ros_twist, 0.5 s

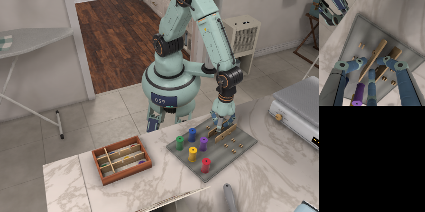R 283 315 45, -1 -1 -100, 57 82 -1, 27, tips 0 -22 147, 19 11 146, -19 11 147. Base. Camera 1156 312 882, -72 -22 -65, -28 96 -2

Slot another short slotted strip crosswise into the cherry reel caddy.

twist: {linear: {x: -0.001, y: -0.001, z: -0.003}, angular: {x: 0.00, y: 0.00, z: 0.00}}
gripper: {position: 0.018}
thumb: {thumb_x: 0.000, thumb_y: 0.009, thumb_z: 0.000}
index: {index_x: -0.008, index_y: -0.004, index_z: 0.000}
middle: {middle_x: 0.007, middle_y: -0.003, middle_z: 0.000}
cmd_vel: {linear: {x: 0.000, y: 0.000}, angular: {z: 0.000}}
